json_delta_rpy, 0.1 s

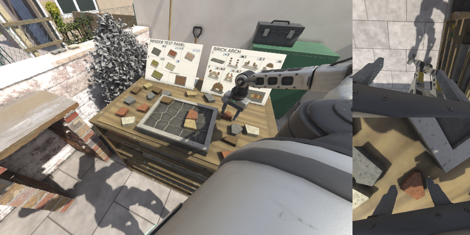R 289 -548 39, 0 0 -100, 100 9 0, 61. L 330 400 359, 0 0 -100, 33 -94 0, 110. Base. Head -37 47. Camera 104 -48 497, 54 -41 -73, -60 -80 0

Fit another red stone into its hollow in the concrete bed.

{"right": {"grip": 0.19}}
